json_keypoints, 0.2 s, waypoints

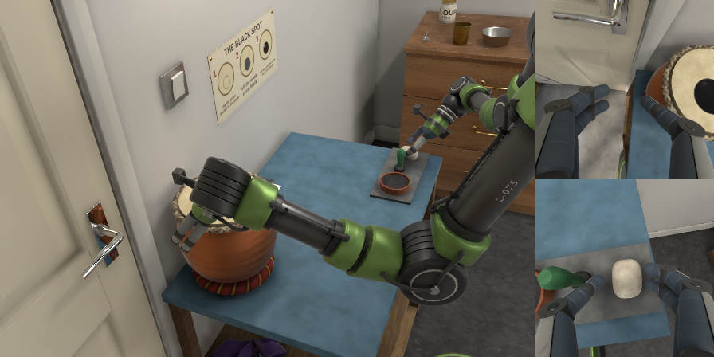R 396 -528 791, 57 -5 -82, -9 -100 0, 53, tips 0 -36 145, 12 34 146, -12 34 146. L 650 286 1052, 57 1 -82, 2 -100 0, 40, tips 0 29 145, 12 -28 147, -12 -28 147. Base. Camera 165 861 1684, 39 -72 -58, -90 -42 -8
{"right": {"points": [327.3, -522.0, 889.1, 399.0, -491.7, 790.9, 392.6, -564.2, 790.8], "thumb": [0.0, -35.7, 145.3], "index": [11.5, 34.0, 146.4], "middle": [-11.5, 34.2, 146.4]}, "left": {"points": [581.1, 284.5, 1150.6, 650.6, 256.2, 1052.2, 649.2, 316.3, 1052.3], "thumb": [0.0, 29.2, 145.5], "index": [11.5, -27.9, 146.7], "middle": [-11.5, -28.3, 147.0]}, "base": [0.0, 0.0, 0.000]}

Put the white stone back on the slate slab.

{"right": {"points": [321.6, -518.7, 937.9, 394.6, -491.4, 839.5, 384.9, -564.0, 839.4], "thumb": [0.0, -36.0, 145.4], "index": [11.5, 34.4, 146.5]}, "left": {"points": [581.1, 284.7, 1150.5, 650.5, 256.4, 1052.2, 649.2, 316.4, 1052.2], "thumb": [0.0, 29.5, 146.0], "index": [11.5, -28.3, 146.8], "middle": [-11.5, -28.4, 146.9]}, "base": [0.1, 0.1, 0.000]}
